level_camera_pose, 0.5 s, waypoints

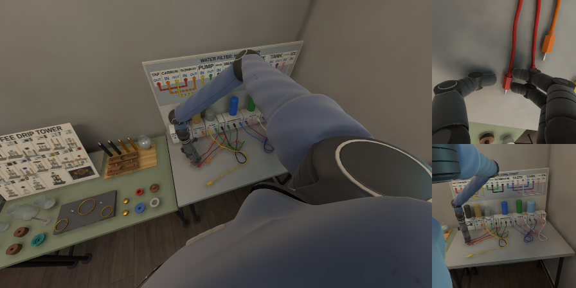R -161 894 552, 14 98 -17, 70 -21 -68, 26, tips 0 -25 159, 15 23 160, -15 23 160. Base. Head -34 52. Camera 903, 0 79 62, 100 0 0
R460723388514598483570479432026t500500500i500500500m500500500 B500500500 E500500

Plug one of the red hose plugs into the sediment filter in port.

R457723390513598483566479428026t500500499m500501500
